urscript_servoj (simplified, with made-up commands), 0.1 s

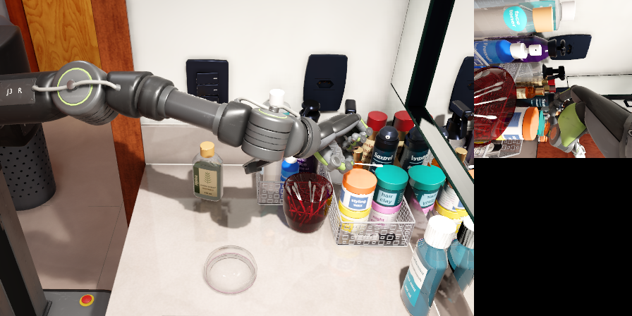R joints 106 2 -45 30 -69 52 52, 770 -198 152, 73 -10 -67, 39 87 30, 0, tips 19 35 98, 24 50 99, 6 50 71, -12 46 64, -26 44 58. Torso joints 779. Camera 552 -874 630, 1 82 -58, 100 0 1
servoj([1.8473, 0.0305, -0.7856, 0.5226, -1.2097, 0.9022, 0.9154])
rq_move(255)
set_thumb([0.019, 0.035, 0.098])
set_index([0.024, 0.050, 0.099])
set_middle([0.006, 0.050, 0.071])
set_ring([-0.012, 0.046, 0.064])
set_little([-0.026, 0.044, 0.058])
set_torso([0.779])

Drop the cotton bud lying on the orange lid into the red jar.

rq_move(254)
set_thumb([0.018, 0.036, 0.097])
set_ring([-0.012, 0.046, 0.063])
